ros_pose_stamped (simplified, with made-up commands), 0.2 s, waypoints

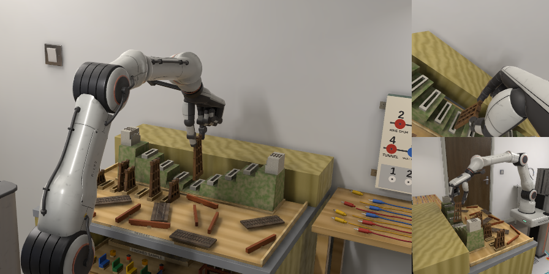R 795 80 1055, 8 1 -100, 100 4 9, 23, tips 21 35 176, 22 95 178, 9 64 89, -15 60 80, -31 60 73. Base. Camera -714 -717 1597, 85 43 -30, 46 -89 3
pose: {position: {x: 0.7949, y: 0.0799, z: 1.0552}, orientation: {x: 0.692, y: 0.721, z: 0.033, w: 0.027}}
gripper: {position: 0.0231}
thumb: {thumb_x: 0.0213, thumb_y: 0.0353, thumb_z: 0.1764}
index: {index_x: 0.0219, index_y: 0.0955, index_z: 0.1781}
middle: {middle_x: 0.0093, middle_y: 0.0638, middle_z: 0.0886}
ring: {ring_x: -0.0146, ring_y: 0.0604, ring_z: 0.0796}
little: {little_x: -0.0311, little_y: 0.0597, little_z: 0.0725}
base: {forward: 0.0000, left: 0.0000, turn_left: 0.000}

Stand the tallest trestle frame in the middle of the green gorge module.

pose: {position: {x: 0.7957, y: 0.0805, z: 1.0465}, orientation: {x: 0.692, y: 0.720, z: 0.032, w: 0.027}}
gripper: {position: 0.0073}
thumb: {thumb_x: 0.0232, thumb_y: 0.0546, thumb_z: 0.1716}
index: {index_x: 0.0245, index_y: 0.0761, index_z: 0.1730}
middle: {middle_x: 0.0093, middle_y: 0.0639, middle_z: 0.0886}
ring: {ring_x: -0.0148, ring_y: 0.0605, ring_z: 0.0797}
little: {little_x: -0.0302, little_y: 0.0592, little_z: 0.0731}
base: {forward: -0.0001, left: -0.0004, turn_left: 0.000}
